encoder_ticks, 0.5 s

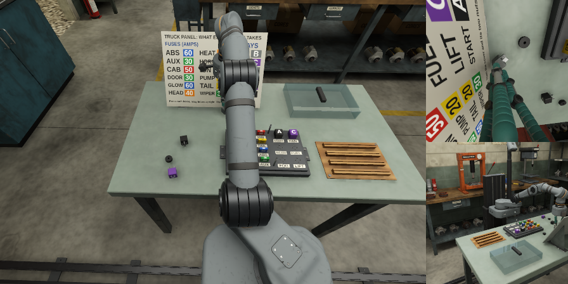R joints -42 37 53 42 -32 102 24, 662 140 58, 0 0 -100, -78 -63 0, 12. Torso joints 621. Base. Head 2 54. Camera 13 171 645, 59 2 -81, 3 -100 0
1573,2473,2655,2528,1685,3207,2317,12,621,0,0,2048,2068,2659

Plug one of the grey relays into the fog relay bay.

1544,2509,2673,2549,1704,3163,2330,12,621,0,0,2048,2066,2658
